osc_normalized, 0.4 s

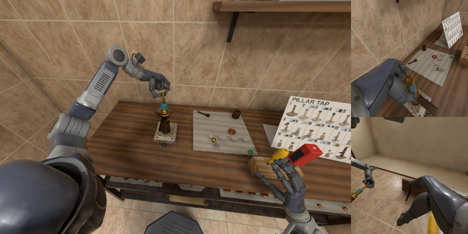R 377 -236 175, 70 71 7, -12 2 99, 96, tips 15 -12 123, 21 106 124, 4 106 125, -13 107 122, -28 104 102. L 545 227 298, -17 -43 -89, -92 39 -2, 15, tips 17 -25 107, 17 -67 108, 6 -44 67, -10 -41 60, -21 -40 54. Base. Head 18 44. Camera 111 26 614, 68 22 -70, 31 -95 0

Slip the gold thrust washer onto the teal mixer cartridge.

[0.000, 0.000, 0.000, 0.000, 0.000, 0.000, -1.00, 0.000, 0.000, 0.000, 0.000, 0.000, 0.000, 0.000, 0.000, 0.000, 0.000, 0.000, 0.000, 0.000, 0.000, 0.000, -0.001, -0.002, -0.132, 0.000, 0.000, 0.000, 0.75, 0.000, 0.000, 0.000, 0.000, 0.000, 0.000, 0.000, 0.000, 0.000, 0.000, 0.000, 0.000, 0.000, 0.000, 0.000, 0.000, 0.000, 0.000, 0.000, 0.000]
